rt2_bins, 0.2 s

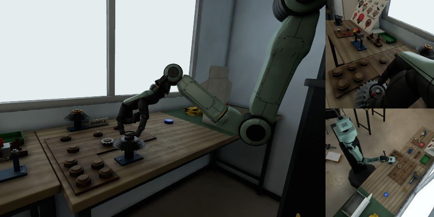R 276 441 101, -35 22 -91, 55 84 -1, 22, tips 20 28 148, 20 86 150, 8 52 82, -13 50 73. Base. Camera -327 555 331, 91 -35 -23, -34 -94 6

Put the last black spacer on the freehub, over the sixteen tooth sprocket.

0 128 128 127 128 128 128 239 128 128 128 128 128 128 128 128 128 128 128 128 128 128 128
